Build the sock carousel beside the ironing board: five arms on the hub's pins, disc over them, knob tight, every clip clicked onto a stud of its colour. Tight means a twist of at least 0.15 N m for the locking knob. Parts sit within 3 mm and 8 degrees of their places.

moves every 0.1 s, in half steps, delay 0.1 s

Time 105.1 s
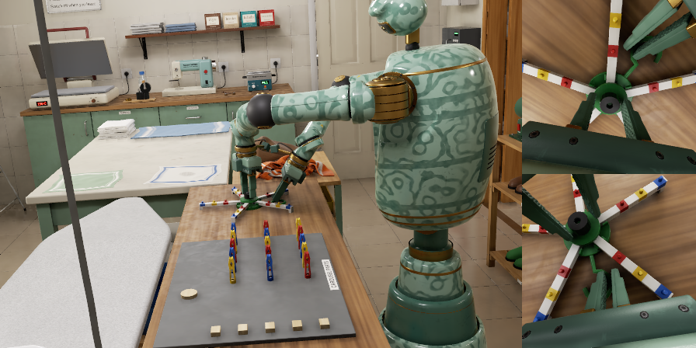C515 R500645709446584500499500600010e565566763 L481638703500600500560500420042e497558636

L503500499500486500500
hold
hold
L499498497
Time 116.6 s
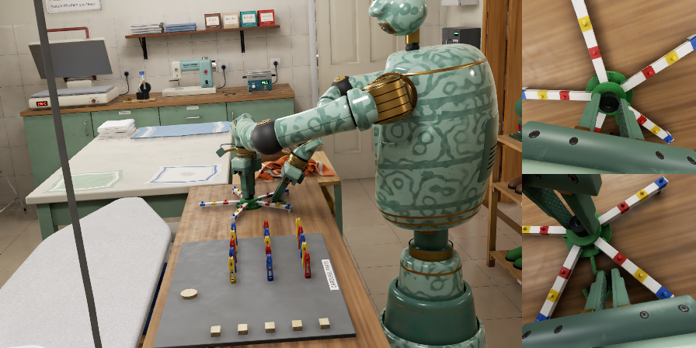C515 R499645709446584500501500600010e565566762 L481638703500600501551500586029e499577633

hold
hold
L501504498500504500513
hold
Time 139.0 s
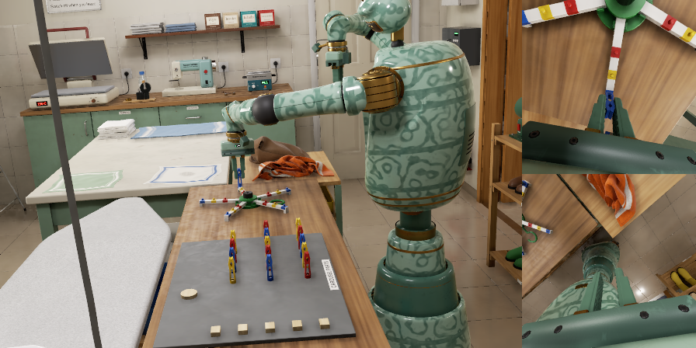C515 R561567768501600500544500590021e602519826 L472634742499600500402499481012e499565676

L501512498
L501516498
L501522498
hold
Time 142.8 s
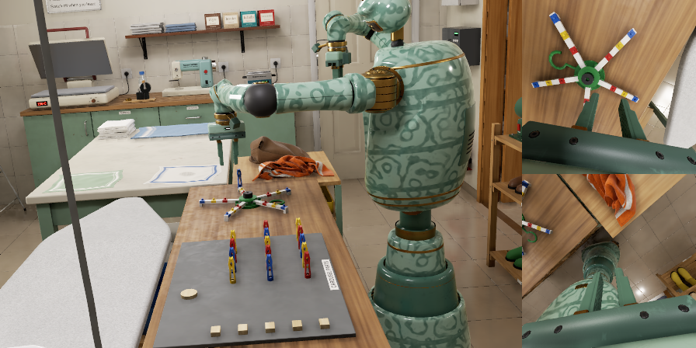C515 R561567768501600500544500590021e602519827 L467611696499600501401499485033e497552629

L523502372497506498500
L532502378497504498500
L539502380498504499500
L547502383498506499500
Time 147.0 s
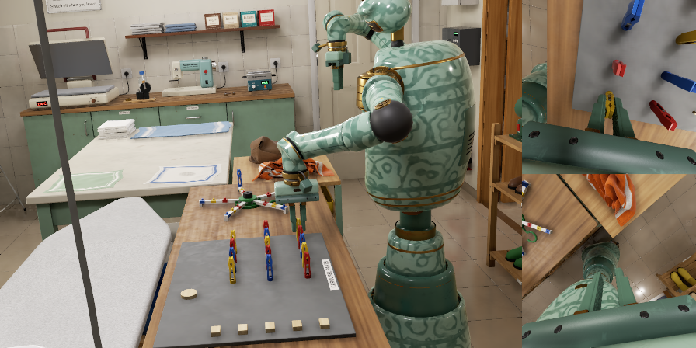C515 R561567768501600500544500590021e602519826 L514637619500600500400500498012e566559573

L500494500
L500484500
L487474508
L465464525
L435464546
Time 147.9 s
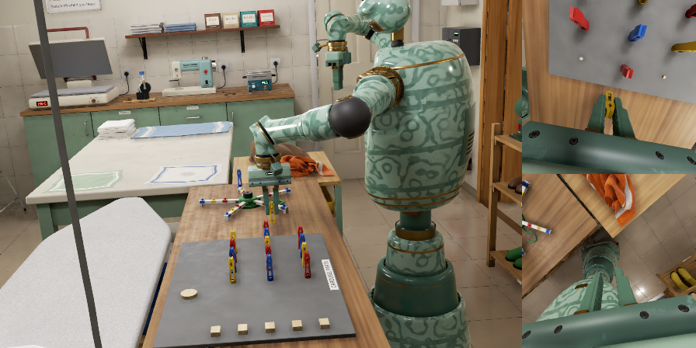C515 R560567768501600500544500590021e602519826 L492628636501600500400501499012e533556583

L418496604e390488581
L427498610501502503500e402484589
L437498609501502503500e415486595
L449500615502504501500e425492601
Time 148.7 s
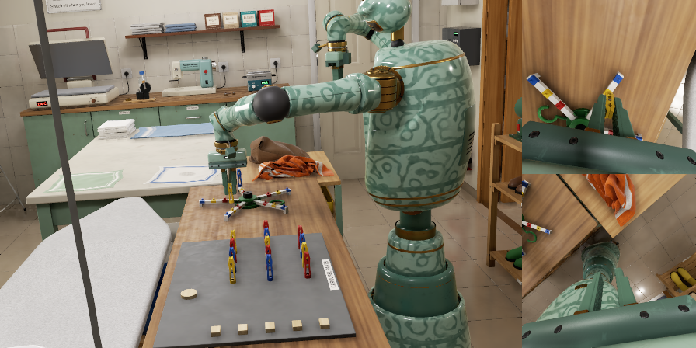C515 R560567768501600500544500590021e602519826 L467627685501600499400501503012e498553626

L504500634502504501500
L513500630
L522502628501502503500
L526504614501502503500
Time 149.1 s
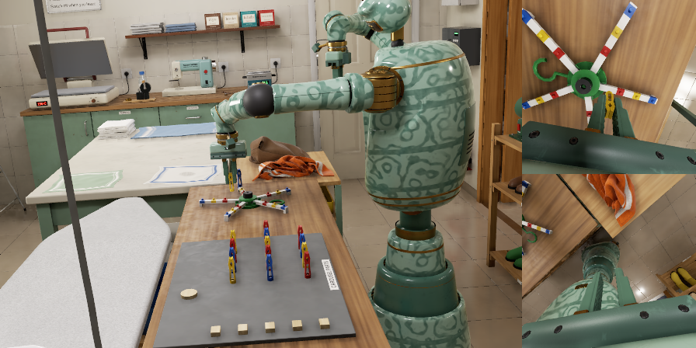C515 R560567768501600500544500590021e602519826 L468628714501600499400501505012e494554652

L526504596e508502586
L521506566
L512510536502502501500
L506508516
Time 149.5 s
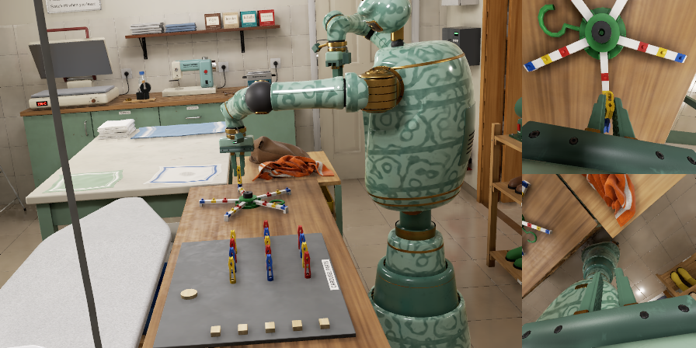C515 R561567768501600500544500590021e602519826 L473629732500600499400501506012e496555666

L502504504
L500500500
hold
hold
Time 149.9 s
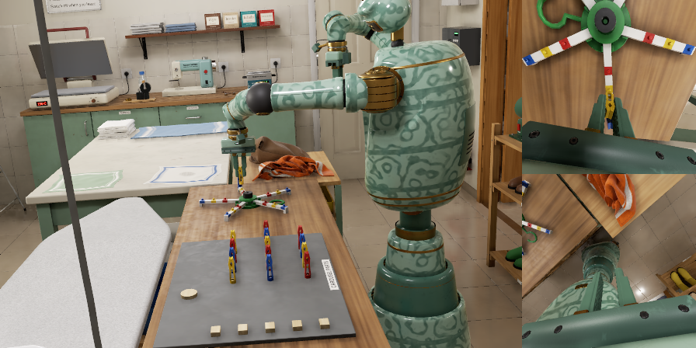C515 R561567768501600500544500590021e602519826 L474630734500600500400500507012e496556667

L499508497
L500514496
L500514496
L501512498500498500500
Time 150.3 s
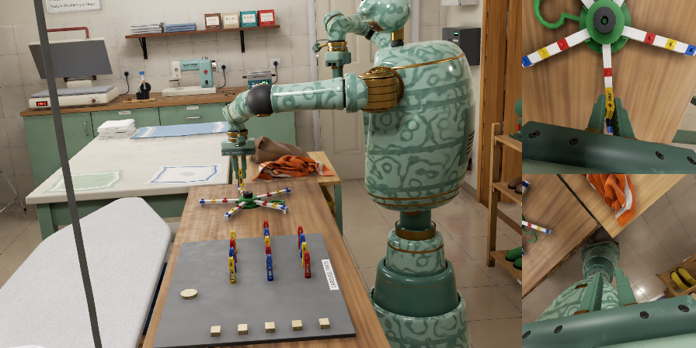C515 R560567768501600500544500590021e602519826 L474632733500600500400500507012e496557667

L501510498502484501500
L500508500501470503500
L500508500499466502500
L500510500500466500500
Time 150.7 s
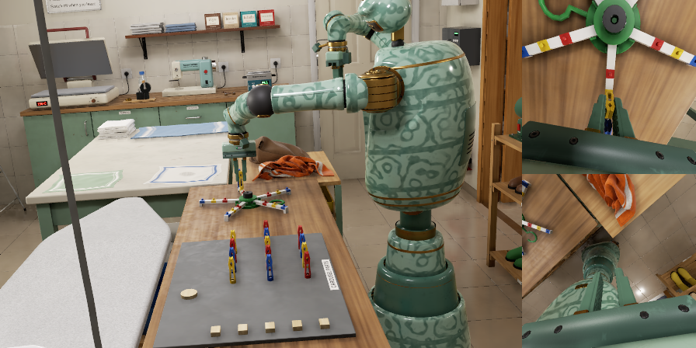C515 R561567768501600500544500590021e602519826 L474634733500600500401500489012e496558667

L500510500500478500500
L500516500
L500520500
L500524500
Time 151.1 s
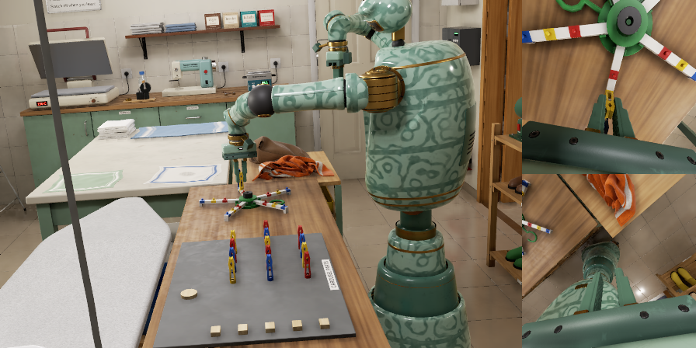C515 R561567768500600500544500590021e602519826 L474635733500600500402500479012e496558668

hold
hold
L500516500
L501506498
L500498500
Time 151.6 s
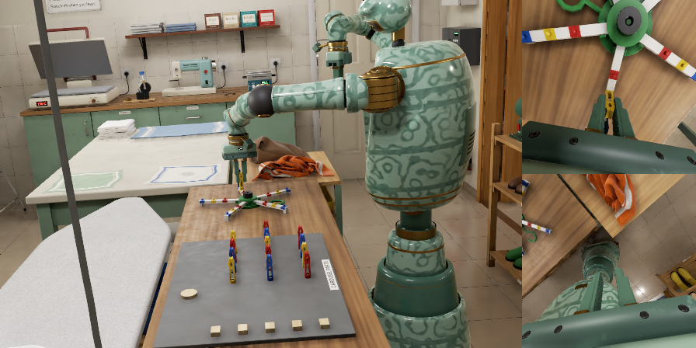C515 R561567768501600500544500590021e602519826 L474635733500600500402500479012e496558668

L500492500
hold
L501494498
hold
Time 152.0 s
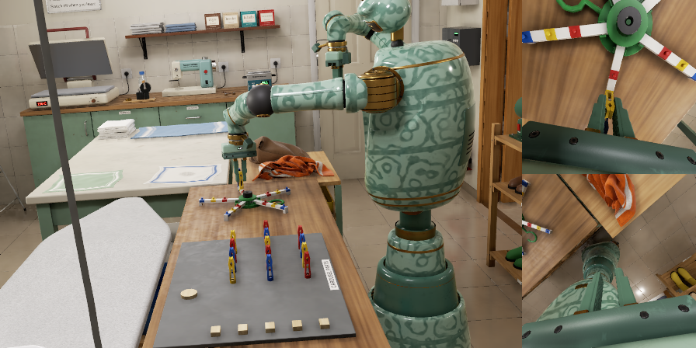C515 R561567768501600500544500590021e602519826 L474634733500600500402500479012e496557667

hold
L500502500
L501506498
hold
hold
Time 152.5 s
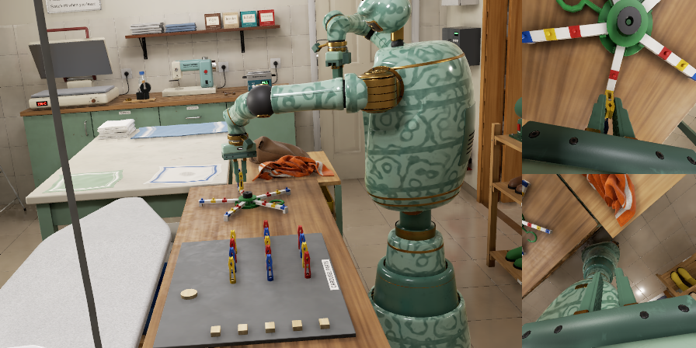C515 R561567768501600500544500590021e602519826 L474635733500600500402500479012e496558667

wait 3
L501502498
hold
hold
L501502498500500500521
hold
hold
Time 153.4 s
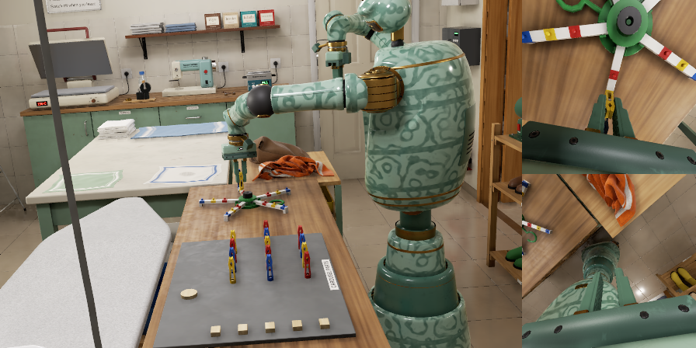C515 R561567768501600500544500590021e602519826 L474635733500600500402500479033e496558667

hold
L500492500
L500484500
L503470492
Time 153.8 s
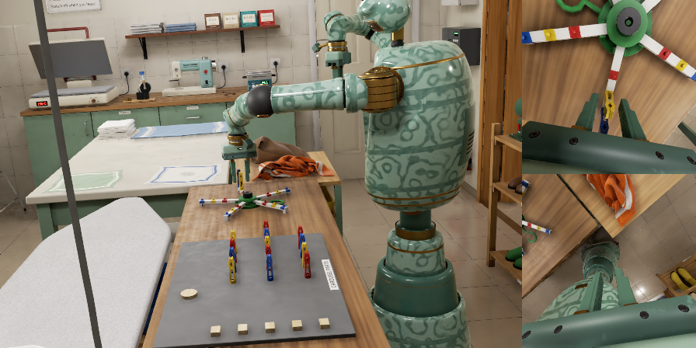C515 R561567768501600500544500590021e602519826 L474634733500600500402500479033e496557667

L506458476e493464470
L509456449500502500500
L514466416500504500500
L517478392501506498500
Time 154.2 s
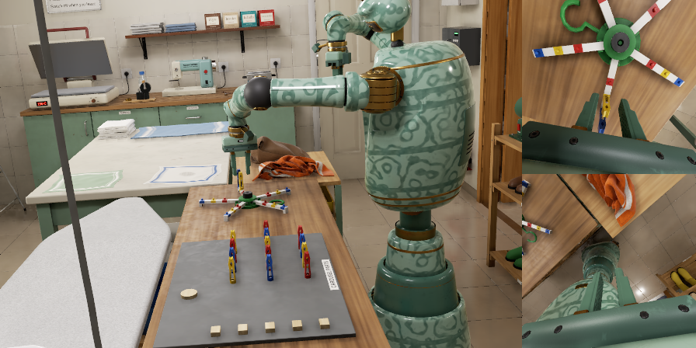C515 R561567768501600500544500590021e602519826 L476625722499600500402499481033e494550655

L518486380499506497500
L520494377498506499500
L523498377498506499500
L522500378498506499500
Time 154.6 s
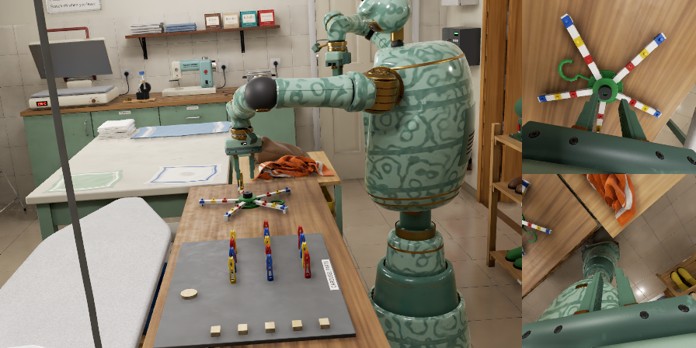C515 R560567768501600500544500590021e602519827 L480623696499600501401499485033e498548628

L520500377498506499500
L521500375498506499500
L521502375497506498500
L523502377498506496500
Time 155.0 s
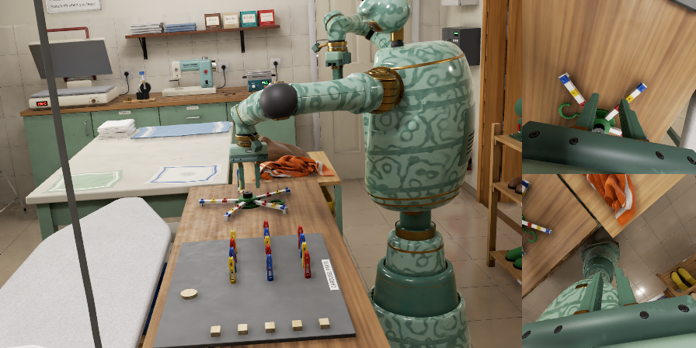C515 R561567768501600500544500590021e602519827 L484623670499600500401499490033e510551604

L523500377499506497500
L521500375498506499500
L521502375498504499500
L522502381498504499500
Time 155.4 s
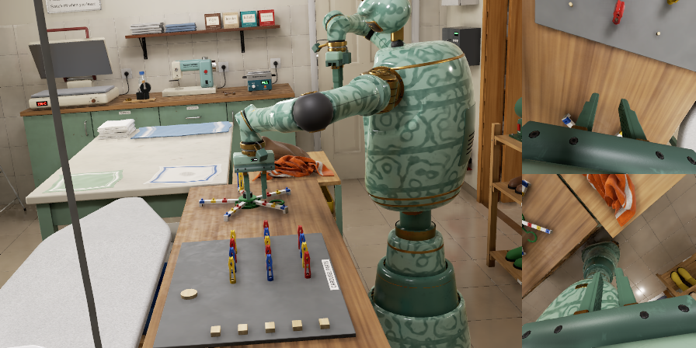C515 R561567768501600500544500590021e602519826 L489623643500600501400500494033e531555585

L521504387498506499500
L518504402e581522467
L513506420498504499500e562522478
L510508444
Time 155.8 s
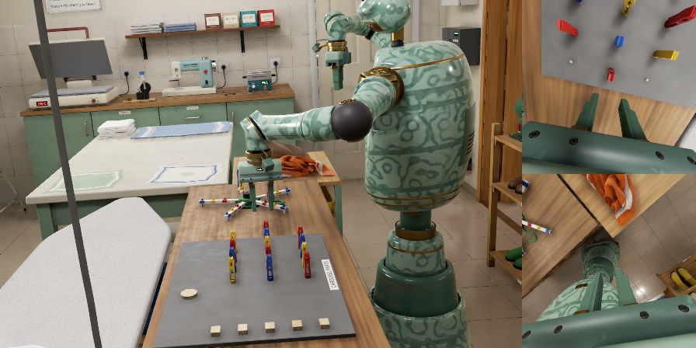C515 R561567768501600500544500590021e602519826 L492624623500600501400500497033e548560577

L507510467
L504508483
hold
hold
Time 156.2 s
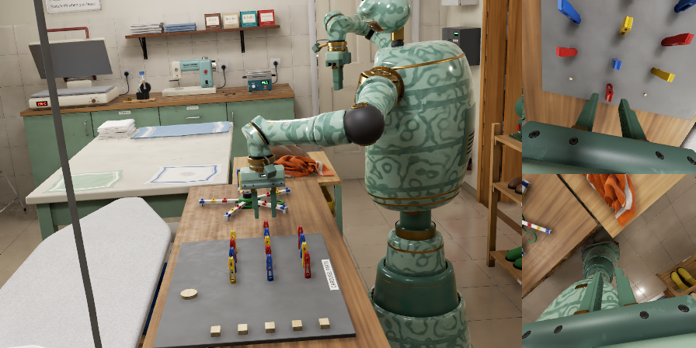C515 R561567768501600500544500590021e602519826 L493626618500600500400500498033e552561576

L500500500
hold
L500506500
L500516500
L500528500
L500542500499498502500
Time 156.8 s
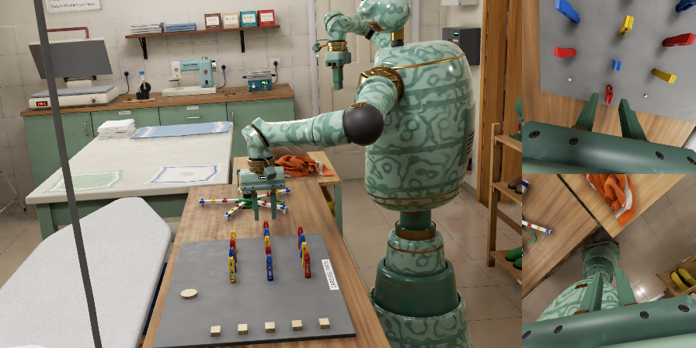C515 R561567768501600500544500590021e602519826 L493628618500600500400500498033e551560576

L500542500
L500532500
L500518500500500500500
hold
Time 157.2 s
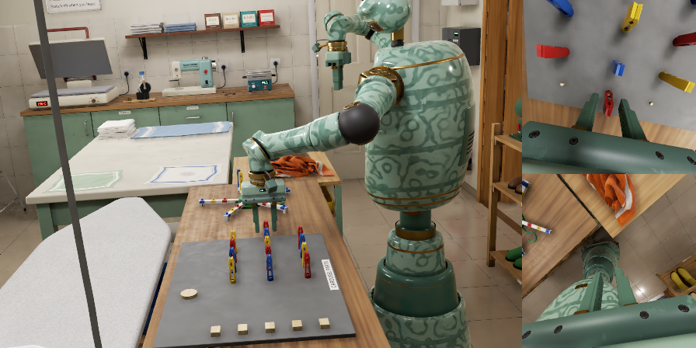C515 R561567768501600500544500590021e602519826 L493637618500600500400500497033e549560577

hold
hold
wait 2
L501498503
hold
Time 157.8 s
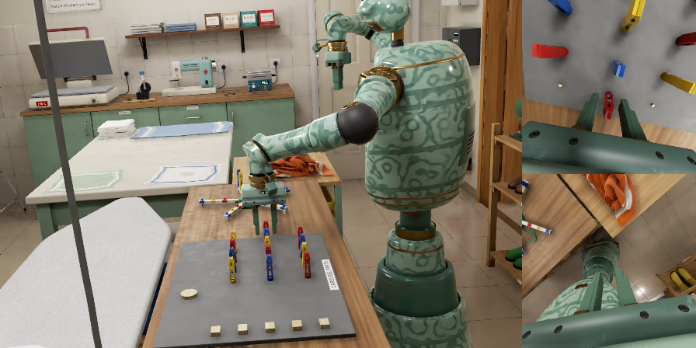C515 R561567768501600500544500590021e602519826 L493637618500600500400500497033e548560577

hold
hold
L500500500500500500467
hold
hold
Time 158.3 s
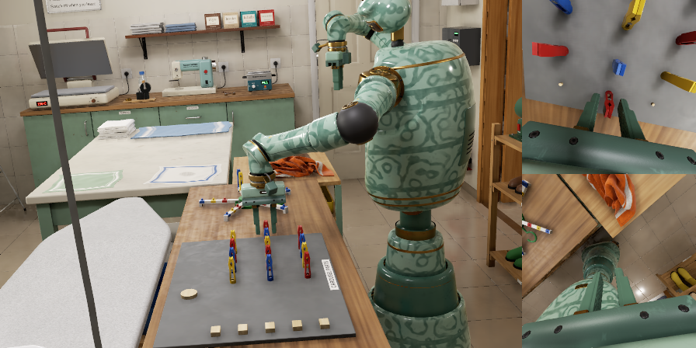C515 R561567768501600500544500590021e602519826 L493637618500600500400500497012e548560577

hold
L500492500
L500482500
L499470509
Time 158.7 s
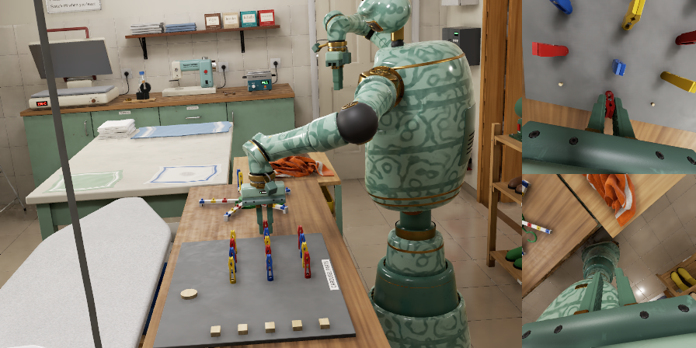C515 R561567768501600500544500590021e602519826 L493636618500600500400500497012e549560577

L496458528
L491456558500502500500
L485464590
L482476612500504500500
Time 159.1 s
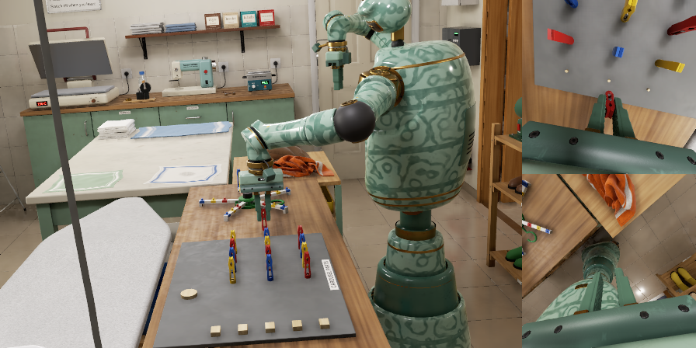C515 R561567768501600500544500590021e602519826 L491627628500600500400500497012e540557580

L480486623
L479492625502504501500e398474570
L479496625e402468582
L481498626502504501500e409470593
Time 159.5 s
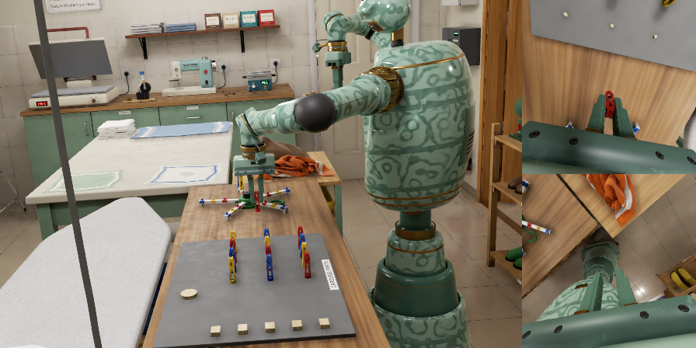C515 R560567768501600500544500590021e602519826 L487625654500600499400500500012e518551595

L479498625e419480603
L479498625502502501500e429484609
L481500626502504501500
L481500626
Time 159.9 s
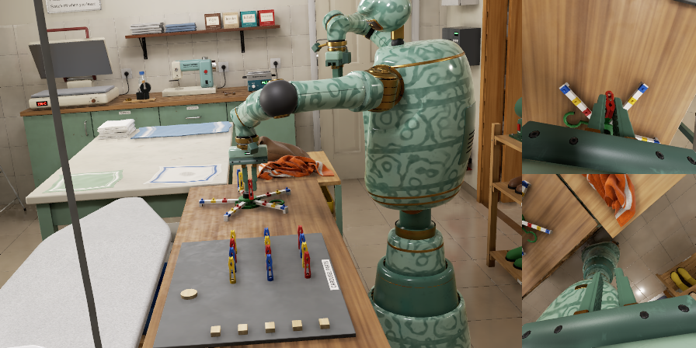C515 R561567768501600500544500590021e602518826 L483625681500600499400500502012e501548619

L478498626502504501500
L480502623503504502500
L483504615
L484508599502502501500
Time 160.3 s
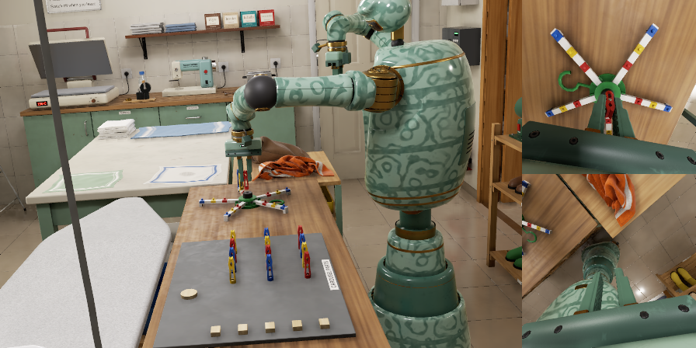C515 R560567768501600500544500590021e602518826 L479626708500600499400501505012e495549644

L485512578502502501500
L490516553
L493516529502502501500
L496512509
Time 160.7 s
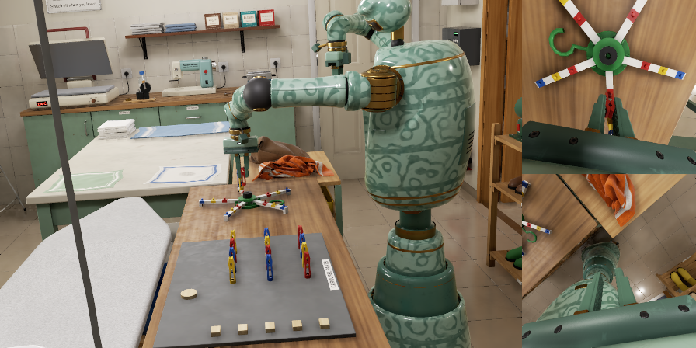C515 R560567768501600500544500590021e602518826 L476629724501600499400501506012e494552658

L497506501
hold
hold
hold
